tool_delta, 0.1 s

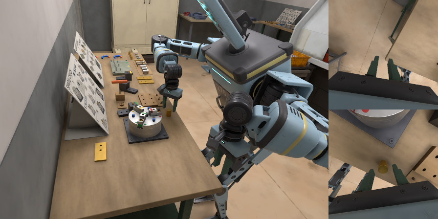R 73 609 998, -1 100 0, -86 0 51, 51. L 209 479 463, 0 100 0, -48 1 88, 26. Base. Camera 661, 4 53 85, 100 -8 0

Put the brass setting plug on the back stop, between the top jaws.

R500500515500500500500 L500500500 B500500500
